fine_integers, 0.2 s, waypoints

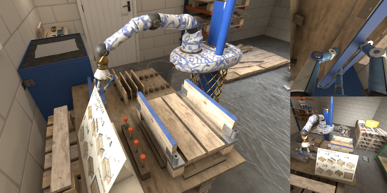R 745 83 252, 21 1 -98, 98 -2 20, 48, tips 0 -7 147, 37 24 148, -38 24 147. Base. Camera 795 959 823, -28 -75 -60, -92 38 -4
74508,8290,25150,21411,20916,2288,4806,0,-717,14679,3699,2383,14800,-3827,2351,14747,0,0,0

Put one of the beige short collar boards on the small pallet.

73962,8676,27334,21109,21261,2309,3331,0,605,13959,3033,1292,14650,-3090,1257,14556,-4,-5,0
